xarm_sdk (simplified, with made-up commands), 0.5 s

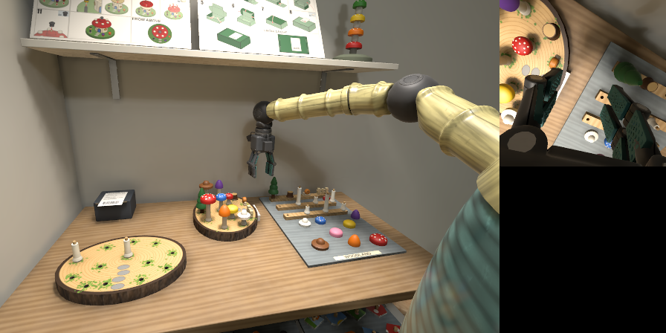R 969 -232 162, -1 1 -100, 0 -100 -1, 64. Base. Camera 99 239 480, 86 -42 -29, -42 -90 4
arm.set_servo_cartesian([969.5, -231.8, 161.6, -179.5, 0.3, 0.0])
arm.set_gripper_position(489)
base.move(0.0, 0.0, 0.0)

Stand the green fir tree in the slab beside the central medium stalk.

arm.set_servo_cartesian([999.8, -313.1, 148.4, -179.8, 0.1, 0.0])
base.move(-0.1, 0.0, 0.0)
